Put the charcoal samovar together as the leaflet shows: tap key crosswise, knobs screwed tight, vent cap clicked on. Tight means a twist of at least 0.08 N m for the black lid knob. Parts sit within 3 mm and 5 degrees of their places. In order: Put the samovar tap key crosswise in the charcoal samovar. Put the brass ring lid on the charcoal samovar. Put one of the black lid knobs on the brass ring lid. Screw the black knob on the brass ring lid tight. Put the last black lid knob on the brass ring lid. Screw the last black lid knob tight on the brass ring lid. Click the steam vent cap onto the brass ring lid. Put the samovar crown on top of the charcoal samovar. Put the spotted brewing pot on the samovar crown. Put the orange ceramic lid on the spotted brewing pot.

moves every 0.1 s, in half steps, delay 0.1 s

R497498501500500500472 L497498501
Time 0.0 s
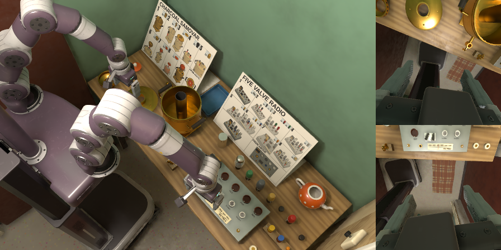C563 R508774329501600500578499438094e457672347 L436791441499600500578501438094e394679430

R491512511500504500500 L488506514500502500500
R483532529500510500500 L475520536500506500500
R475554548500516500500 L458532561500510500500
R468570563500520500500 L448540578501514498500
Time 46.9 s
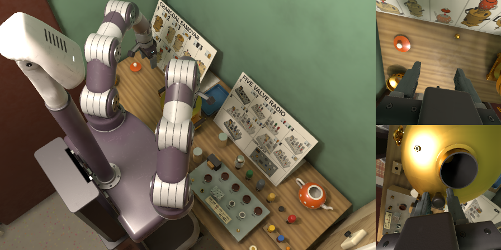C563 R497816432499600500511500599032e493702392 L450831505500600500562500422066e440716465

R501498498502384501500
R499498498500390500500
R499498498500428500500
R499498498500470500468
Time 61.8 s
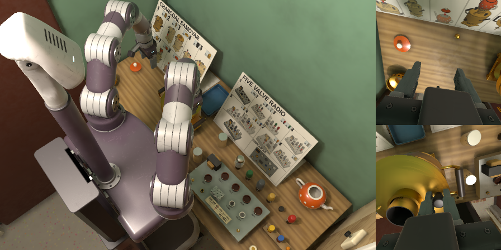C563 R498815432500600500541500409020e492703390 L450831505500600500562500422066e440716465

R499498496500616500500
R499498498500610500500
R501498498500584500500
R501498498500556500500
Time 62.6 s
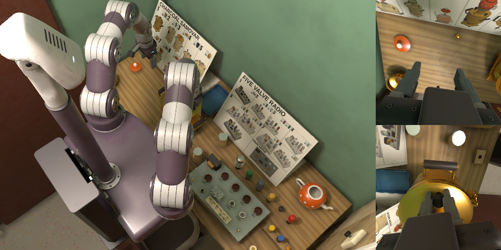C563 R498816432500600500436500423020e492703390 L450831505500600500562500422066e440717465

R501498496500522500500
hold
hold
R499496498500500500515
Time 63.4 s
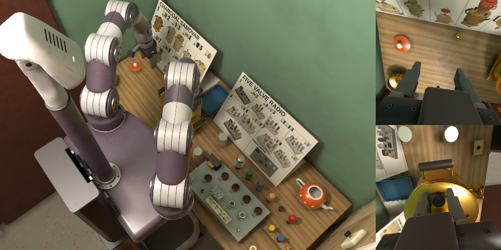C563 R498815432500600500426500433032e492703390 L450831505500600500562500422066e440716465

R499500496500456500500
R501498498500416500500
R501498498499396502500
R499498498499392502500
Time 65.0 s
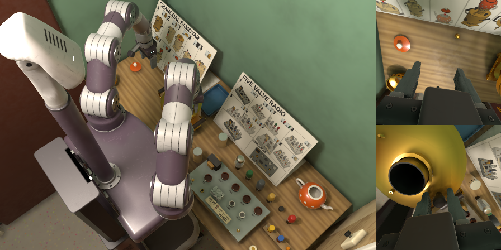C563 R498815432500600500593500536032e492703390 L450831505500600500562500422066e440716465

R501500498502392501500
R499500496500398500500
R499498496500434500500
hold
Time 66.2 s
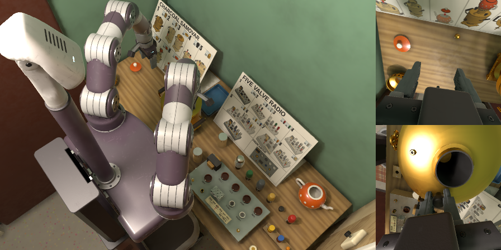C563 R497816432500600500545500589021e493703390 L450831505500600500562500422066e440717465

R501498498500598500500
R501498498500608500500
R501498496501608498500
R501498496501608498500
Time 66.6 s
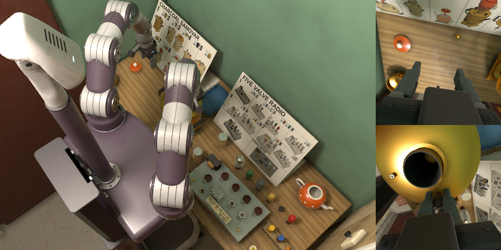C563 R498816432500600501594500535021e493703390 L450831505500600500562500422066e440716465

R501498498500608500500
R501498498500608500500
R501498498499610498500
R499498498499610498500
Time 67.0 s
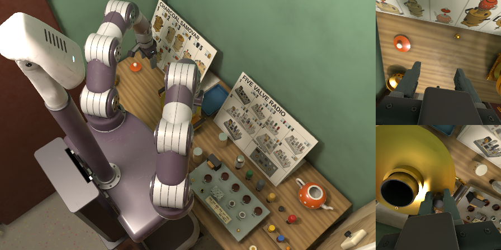C563 R498816432500600500591500458021e493704390 L450831505500600500562500422066e440716465

R499498498501608498500
R501498498501608498500
R501498498501610498500
R501498498500610500500
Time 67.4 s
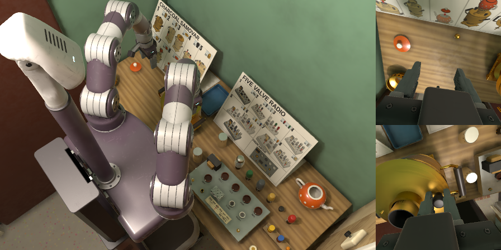C563 R498816432500600500534500406021e492704390 L450831505500600500562500422066e440717465

R501498498500608500500
R501498498499608498500
R499498498499610498500
R499498498500610500500
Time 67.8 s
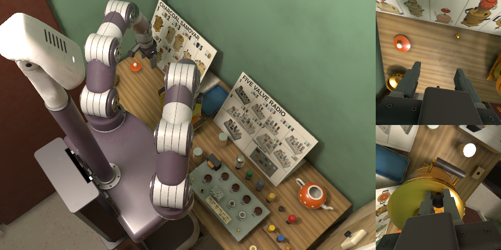C563 R498816432501600499457500410021e492704390 L450831505500600500562500422066e440717465

R501498498500586500500
R501498498500544500500
hold
R501498498500500500500
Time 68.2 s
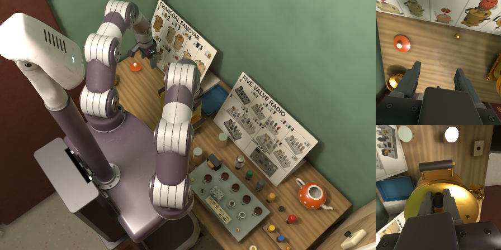C563 R498816432500600499427499432021e493704390 L450831505500600500562500422066e440717465

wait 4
R501498498500504500500
R501498498502522501500
R501498498502540499500
R501498498502534499500
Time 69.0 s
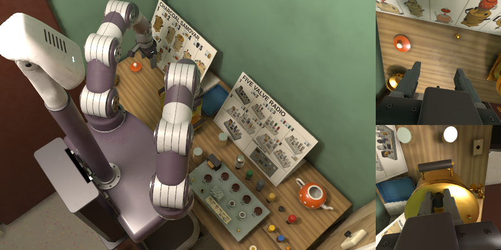C563 R498816432500600500420499440021e493704390 L450831505500600500562500422066e440717465

hold
hold
hold
R501498498500498500500
R501498498500494500514
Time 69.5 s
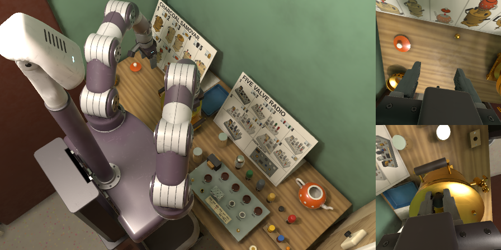C563 R498816432500600500414500448020e493704390 L450831505500600500562500422066e440717465

R499498498500494500512
hold
hold
R499494496 L496498501
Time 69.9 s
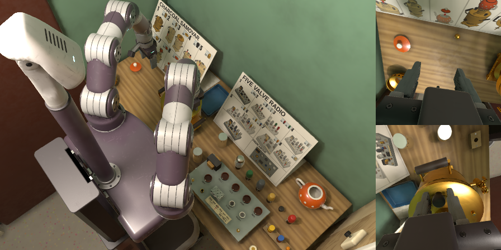C563 R498816432500600500416500446032e492704390 L450831505500600500562500422066e440716465

R501472496 L482498518
R504448493 L467496538
R524446476500496500500 L453496557
R546462451500492500500 L447496563
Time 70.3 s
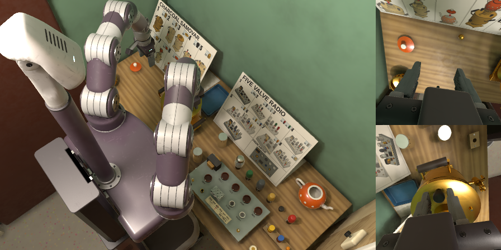C563 R498809431500600500416500446032e493697386 L445831511500600500562500422066e436720468

R567484432500490500500 L456498554
R575502425500490500538 L471496535
R579510420498490499500 L485496516
R579512420498488499500
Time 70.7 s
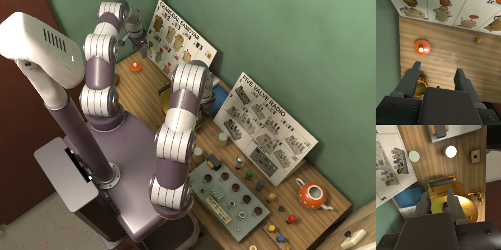C563 R512807418500600501420500440053e502693378 L437831521501600500562499422066e432724471

R576514421498488499500
R576516421500488500500
R576518421500488500500
R576522421499488498500
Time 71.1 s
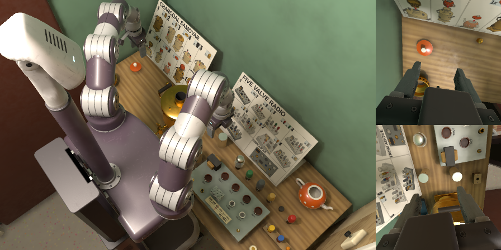C563 R529810403499600501425500434070e514692371 L437831521500600500562500422066e432724471

R576528423499488498500
R575532425498488499500
R575538425498488499500
R573542426501488498500
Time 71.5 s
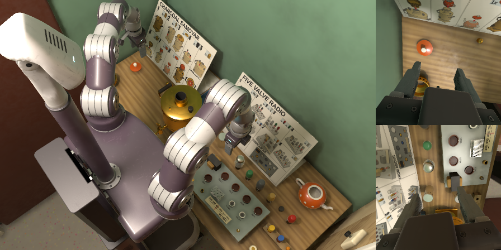C563 R545816388499600500431500427070e526697365 L437831521500600500562500422066e432724471

R570546427501490498500
R568550429499490498500
R567554431499488498500
R567558432499488498500
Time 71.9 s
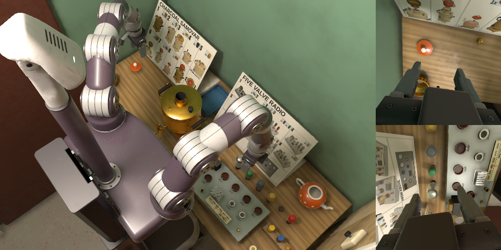C563 R560826373499600501437500422070e539706357 L437831521500600500562500422066e432724471

R567560432501488498500
R567562432501488498500
R566562434501488498500
R566560434499488498500
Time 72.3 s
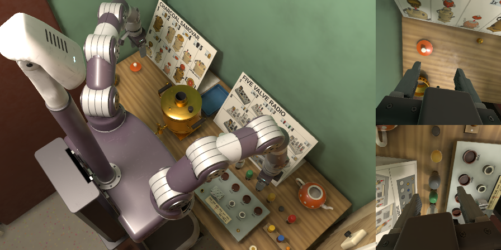C563 R574838360499600501444500417070e550719348 L437831521500600500562500422066e432724471

R566560434499488498500
R564562436499490498500
R555570444500490500500
R543572457501488498500
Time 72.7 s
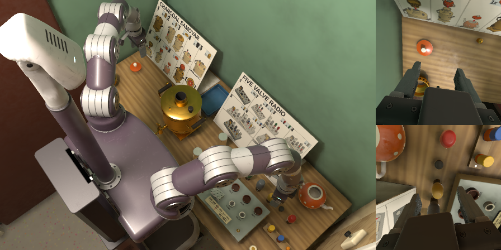C563 R588851347499600500451500413070e558735339 L437831521500600500562500422066e432724471

R523564473499490498500
R508548488499494498500
R501526496
hold
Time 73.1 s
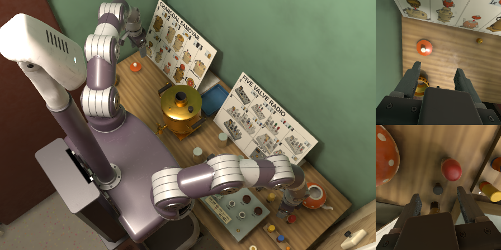C563 R592863343499600500456500410070e559746337 L437831521500600500562500422066e432724471

hold
hold
hold
hold
hold
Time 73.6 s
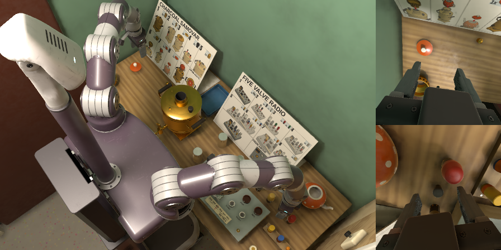C563 R592864343500600500456500410070e559746337 L437831521500600500562500422066e432724471

R498500499
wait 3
R500500500500496500467
R500506500500486500500
R500510500500484500500
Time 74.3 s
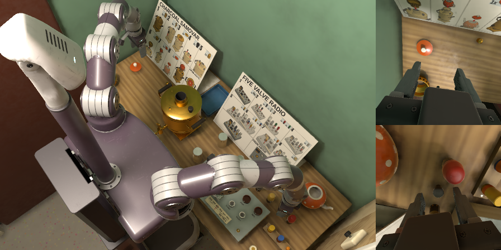C563 R592864343500600500460500409037e559747337 L437831521500600500562500422066e432724471

R499510498501490498500
R499510498
R498510499
R498510499
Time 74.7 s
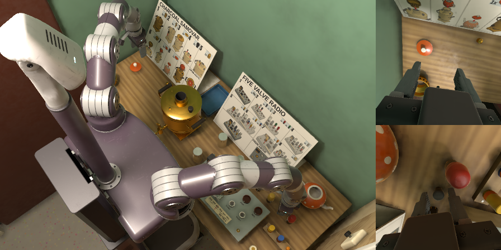C563 R592867343500600500464500407037e559749337 L437831521500600500562500422066e432724471

R499510498
R499510498
R501510498
R500510500
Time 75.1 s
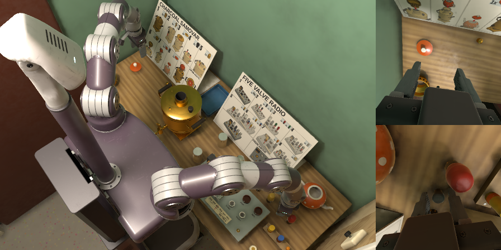C563 R592869343500600500464500407037e559751337 L437831521500600500562500422066e432724471

R498510499
R498506499
hold
hold
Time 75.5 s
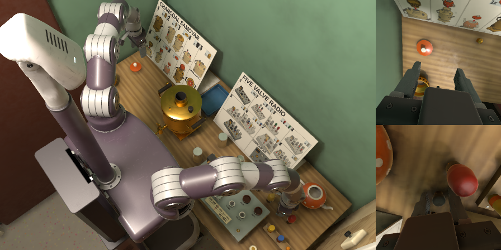C563 R592871343500600500464500407037e558753337 L437831521500600500562500422066e432724471

R499500498500500500463
hold
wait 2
R498496499
R498474499
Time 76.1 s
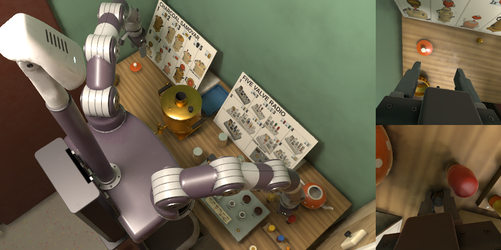C563 R592871343500600500464500407020e558753337 L437831521500600500562500422066e432724471

R500444500
R498414501500496500500
R490396505501490502500
R483386514501480502500
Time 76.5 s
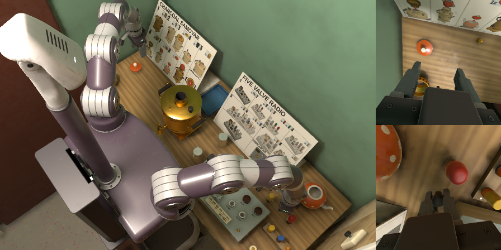C563 R592858343501600500465501406020e558737337 L437831521500600500562500422066e432724471

R477388522499472502500
R467394532499462502500
R459400540499452502500
R450408547499442502500
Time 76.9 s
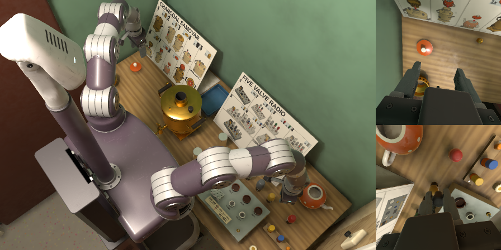C563 R586836349501600500487500401020e551715341 L437831521500600500562500422066e432724471

R442416553499434504500
R436428558501428504500
R436440560501426502500
R438452560501424502500
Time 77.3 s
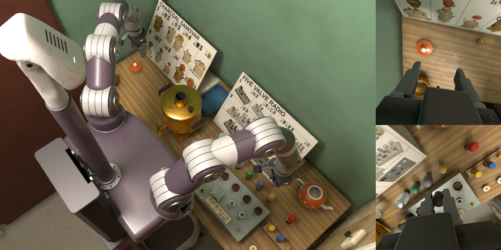C563 R574820361501600500535500406020e541701348 L437831521500600500562500422066e432724471

R438458560501424502500
R436462560501426502500
R436462560499426502500
R436464560499424502500
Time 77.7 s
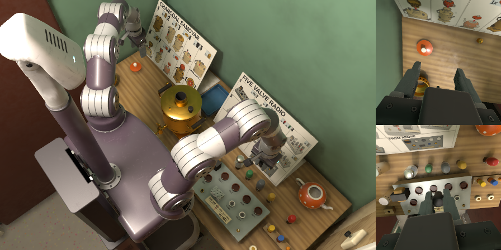C563 R561811374500600500578500437020e530693355 L437831521500600500562500422066e432724471

R436464560501424502500
R436468560501426502500
R438470560501426502500
R437472562501424502500
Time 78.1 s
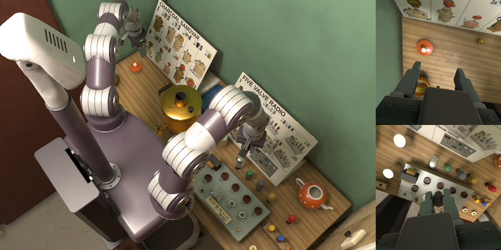C563 R548804387500600499599499485020e520688361 L437831521500600500562500422066e432724471

R435474562501424502500
R435478562501424502500
R435482564501424502500
R435486564502426501500
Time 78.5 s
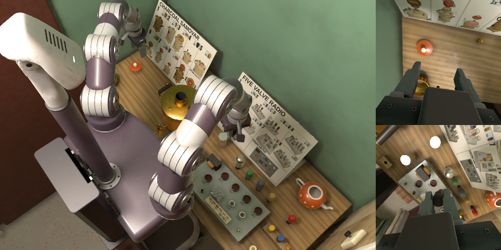C563 R534799400500600499592500539020e511686367 L437831521500600500562500422066e432724471

R435488564502426501500
R433492563501424502500
R432496565501424502500
R431498567501424502500
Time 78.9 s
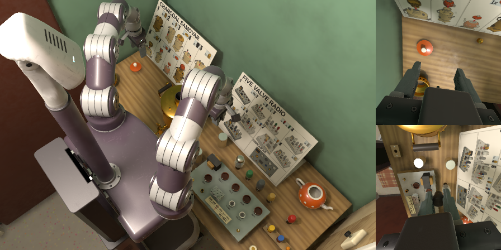C563 R521797414501600499559501580020e503688373 L437831521500600500562500422066e432724471

R432500565501426502500
R432502565501426502500
R432502565502424501500
R432504565502424501500
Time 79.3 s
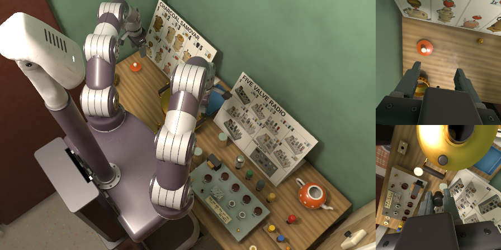C563 R506798428500600499510501599020e495692381 L437831521500600500562500422066e432724471

R431502567501426502500
R431502567501426502500
R431502567503424503500
R432504565503424503500
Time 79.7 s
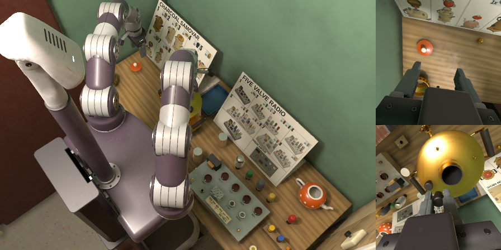C563 R492798442501600499458501591020e488699389 L437831521500600500562500422066e432724471

R435508562502426501500
R447520551502428501500
R459534538502430501500
R477538520501444502500
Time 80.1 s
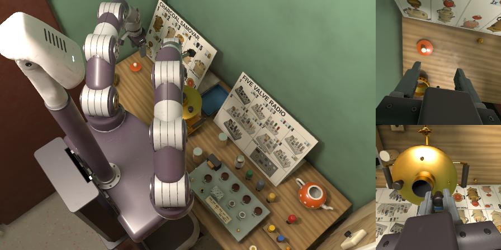C563 R480802454501600499418501557020e481710396 L437831521500600500562500422066e432724471

R489536507501458502500
R498524501502476501500
hold
hold
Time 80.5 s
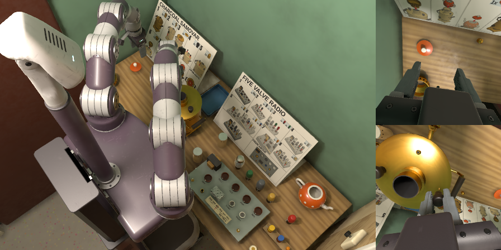C563 R478808456500600500406501534020e481714397 L437831521500600500562500422066e432724471

hold
R499498496
hold
R499502498
R501506498
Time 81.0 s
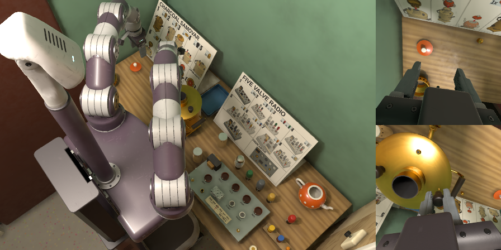C563 R478808456501600500406501534020e481714397 L437831521500600500562500422066e432724471

R500510500
R500510500502500501500
R498510499
R499510498
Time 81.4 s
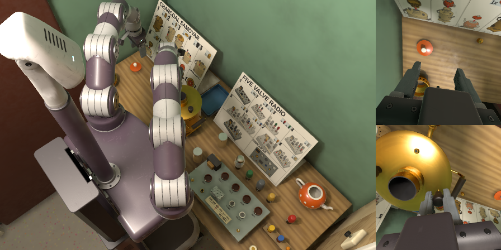C563 R478811457500600500406500534020e481716398 L437831521500600500562500422066e432724471

R499510498
R501510498
R501508498
R501508496
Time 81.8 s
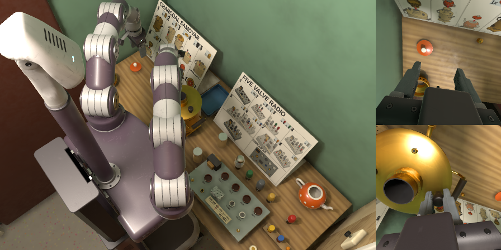C563 R478813457500600500406500534020e481718399 L437831521500600500562500422066e432724471

R499510496
R499508496
R499506496
hold
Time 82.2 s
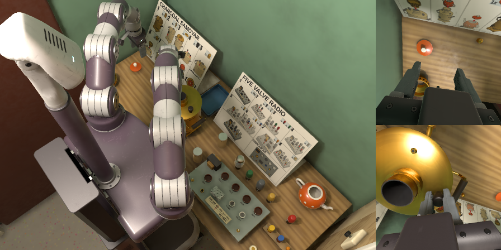C563 R478814457500600500406500534020e481719399 L437831521500600500562500422066e432724471

hold
hold
R499504496
hold
R499502496
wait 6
R499502496500516500500
R499504496500560500500
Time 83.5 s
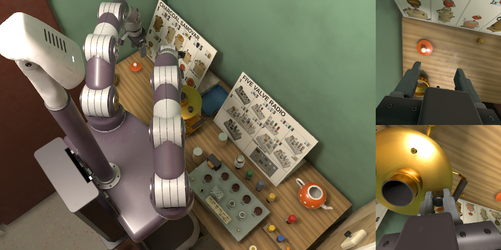C563 R478814457500600500408500538020e481718399 L437831521500600500562500422066e432724471

R499504496500598500500
R499502496500614500500
R499502496498616499500
R499502496498616499500
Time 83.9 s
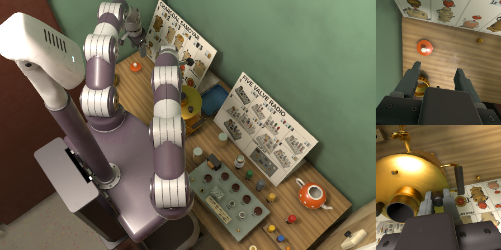C563 R478814457500600500459500591020e481719399 L437831521500600500562500422066e432724471

R500502494501616498500
R500502494501618498500
R500502494498618499500
R498502493498616499500
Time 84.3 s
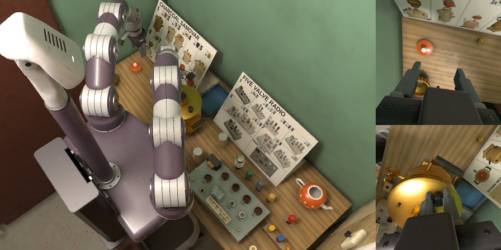C563 R478814457500600500540500592020e481718399 L437831521500600500562500422066e432724471

R497502495500616500500
R497502495500616500500
R497502495500618500500
R497502495500616500500
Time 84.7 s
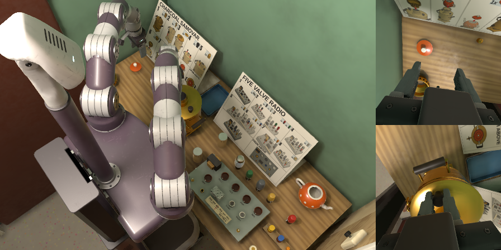C563 R478814457500600500595500531020e481718399 L437831521500600500562500422066e432724471

R497502495500616500500
R497502495500616500500
R497502495500618500500
R497502495498616499500
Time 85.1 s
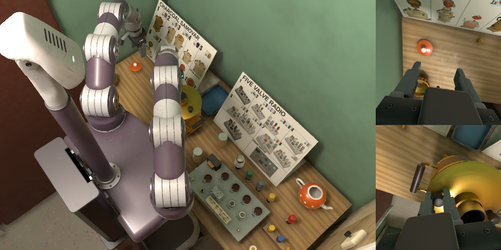C563 R478814457500600500587501450020e481718399 L437831521500600500562500422066e432724471

R497502495498616499500
R497502495501616498500
R499502496501616498500
R499502498498616499500
